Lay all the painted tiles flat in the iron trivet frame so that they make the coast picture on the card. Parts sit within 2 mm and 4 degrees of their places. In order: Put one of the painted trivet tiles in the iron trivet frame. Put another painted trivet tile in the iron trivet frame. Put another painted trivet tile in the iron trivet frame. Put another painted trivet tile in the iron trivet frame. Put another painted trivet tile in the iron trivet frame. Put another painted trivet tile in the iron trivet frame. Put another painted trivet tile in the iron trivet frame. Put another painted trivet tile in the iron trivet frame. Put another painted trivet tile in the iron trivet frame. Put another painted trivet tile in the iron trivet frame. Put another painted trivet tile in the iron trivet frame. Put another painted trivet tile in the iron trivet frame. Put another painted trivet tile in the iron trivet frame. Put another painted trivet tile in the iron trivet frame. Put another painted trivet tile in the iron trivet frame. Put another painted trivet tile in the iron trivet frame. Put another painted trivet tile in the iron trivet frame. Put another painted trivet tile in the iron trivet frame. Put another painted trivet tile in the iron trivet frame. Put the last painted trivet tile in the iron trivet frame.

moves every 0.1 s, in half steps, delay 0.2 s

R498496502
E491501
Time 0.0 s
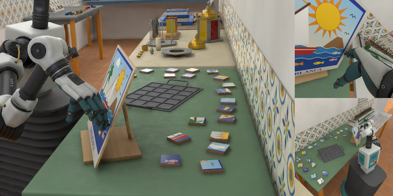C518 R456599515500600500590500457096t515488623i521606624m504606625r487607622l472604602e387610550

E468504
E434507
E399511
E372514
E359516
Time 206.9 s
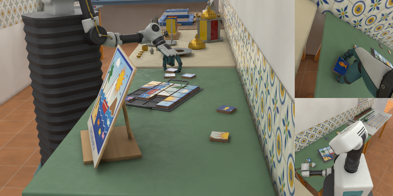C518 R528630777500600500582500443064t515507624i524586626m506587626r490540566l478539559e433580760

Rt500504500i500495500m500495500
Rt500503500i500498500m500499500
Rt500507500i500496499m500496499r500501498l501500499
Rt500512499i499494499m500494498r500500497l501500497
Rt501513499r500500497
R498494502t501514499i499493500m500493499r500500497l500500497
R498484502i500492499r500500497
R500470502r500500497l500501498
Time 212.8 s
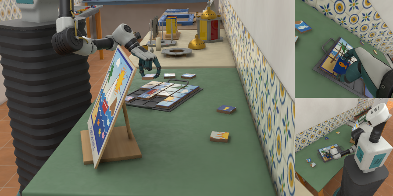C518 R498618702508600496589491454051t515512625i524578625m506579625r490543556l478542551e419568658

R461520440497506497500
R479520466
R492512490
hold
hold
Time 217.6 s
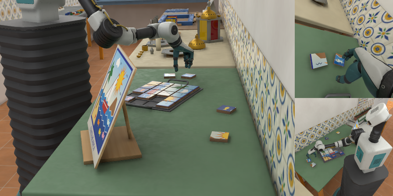C518 R539619738500600501570499571064t515507625i524586625m506587625r490540566l479539560e458563670

R526516531498478500500
R514516520500486500500
R505510507
hold
hold
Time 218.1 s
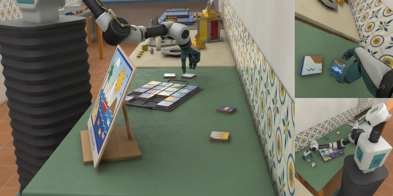C518 R547623746500600500555500583064t515507625i524586625m506587625r490540566l479539560e465564686

hold
hold
hold
R496496499
hold
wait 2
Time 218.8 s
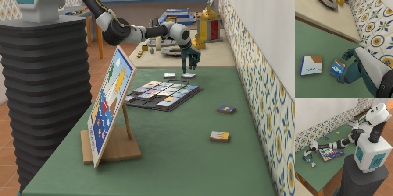C518 R547623746500600500555500583064t515507625i524586625m506587625r490540566l479539560e465564687

R498514502
R498530500
R496536499
R498526500498500500500t500505500i500495500m500495500
R498512502t500510500
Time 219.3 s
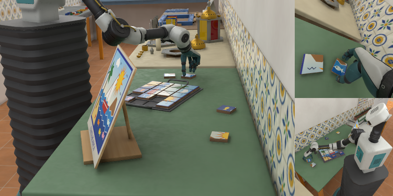C518 R547627745500600501555500583064t515507625i524586625m506587625r490540566l479539560e465565688

R498502502i500495500m500495500
Rt500503500i500495500m500495500
Rt500500499i500499500m500499500
Rt500506499i499497500m500497499r500500498l500500499
Rt501512499i499496500m500496499r500500497l500500497
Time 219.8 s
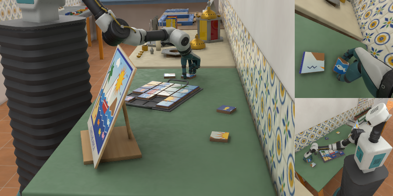C518 R547630745500600500555500583053t515513625i524581625m506581625r490540566l479539560e464566690

Rt501513499i499495500m500495499r500500497l501500497
R498492502t501514498i500493499m500493499r500500497
R498478500t500513498i500492499r500500497l501501497
R496464499500502500500r500500497
R489454493500510500500r500500497l500500498
R480454489500520500500r500500497l500500498
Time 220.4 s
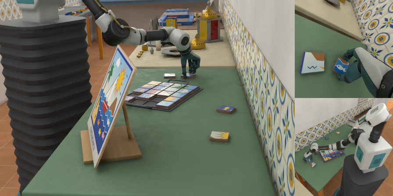C518 R546629745500600500555500583051t515514624i524580625m506581625r490540562l479539556e464565690

R473460485500528500500
R467470484500532500500
R465480482500536500500r500501498l500501498
R467484482500538500500
R465490482500540500500
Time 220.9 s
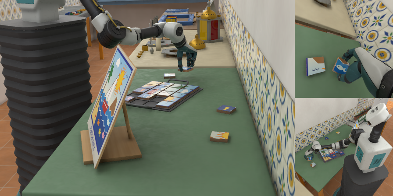C518 R542620742500600500569500572051t515514624i524580625m506581625r491540558l479540553e460566680

R462492479500542500500t501513499r499502499l500501499
R458496476500546500500
R456496476500550500500
R452498475500552502500
R453498473500552502500
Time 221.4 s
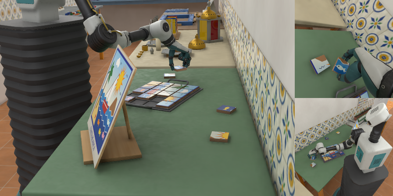C518 R533618737500600500590500543051t515514624i524580625m506580625r490542556l478542551e450569673

R462498479500544500500
R475498486500530500500
R485498494498516502500
R494498499
hold
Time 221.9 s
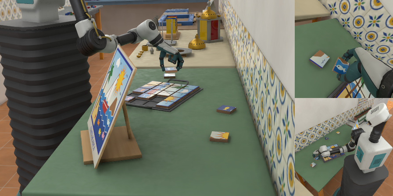C518 R523618731500600501600500506051t515514625i524580625m506580625r490542556l478542551e440572673

hold
hold
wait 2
R499498504
hold
Rt502514498r500501500
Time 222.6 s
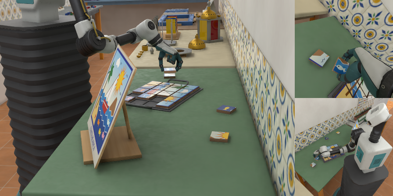C518 R523618730499600500600501503051t515514625i524580625m506580625r490542556l478542551e439573674

hold
hold
B498499501
B494497505
B487494511
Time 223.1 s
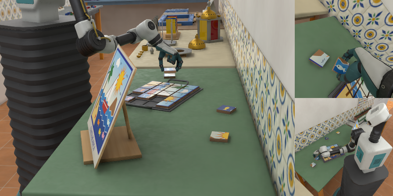C518 R523618731499600500600501503051t516514624i524580625m506580625r490543556l478542551e439573675

R499496498 B479491517
B472487523
B466484528
B462482532
B457480536
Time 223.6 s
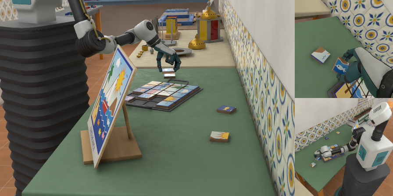C518 R520618729499600500600501509051t516514624i524580625m506580625r490543556l478542551e439573669

B453477539
B451476541
B450475542
B450476542
Rt500513498 B451477540
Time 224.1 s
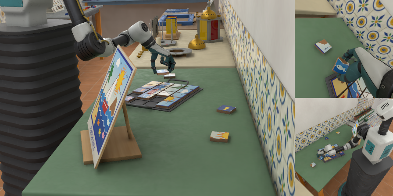C518 R513618722499600499598501522051t516514624i524580625m506580625r490543556l478542551e441573653

B453478539
B457479537
B461480533
B466483529
B470486525
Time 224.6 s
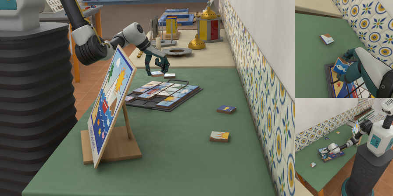C518 R506618714500600500594500535051t516514624i524580625m506580625r490543556l478542551e445573636

B477490519
B484493512
B492496507
hold
R499498504500500500500
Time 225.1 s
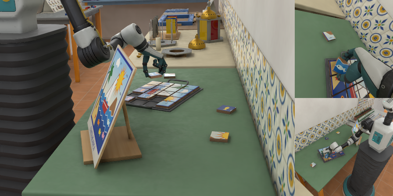C518 R504618710500600500591500542051t516514624i524580625m506580625r490543556l478542551e448573627

hold
hold
hold
hold
hold
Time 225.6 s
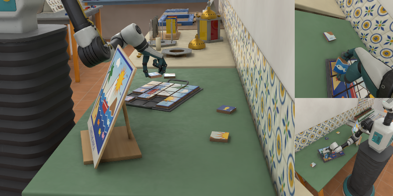C518 R504618711500600500591500542051t516514624i524580625m506580625r490543556l478542551e448573626

hold
R496498499500502500500
R484496481499508502500
R471496459499516502500
R456496431498528503500
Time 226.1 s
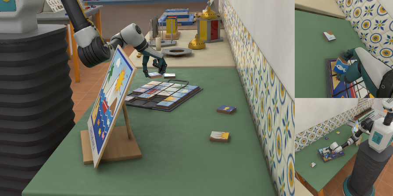C518 R503618710499600500591501541051t516514624i524580625m506580625r490543556l478542551e448573626

R444498410499536504500
R442498399498542506500
R446498397498544506500
R458498398498548506500
R467498399500548507500
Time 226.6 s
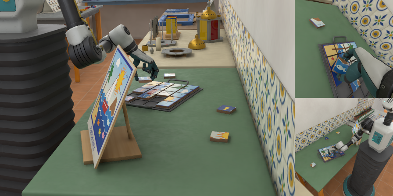C518 R492618690496600500599504514051t516514624i524580625m506580625r490543556l478542551e443570612

R476498406500546507500
R484498417500540507500
R494498426498538506500
R501500434499534504500
R505506442499532504500
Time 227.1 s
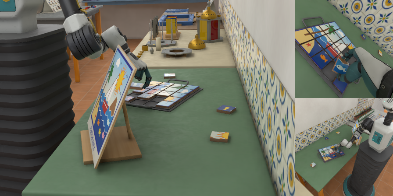C518 R485618666491600503597510476051t516514624i524580625m506580625r490543556l478542551e445558594

R507512446501530506500
R508518459500524503500
R506518475500516503500
R501512491
hold
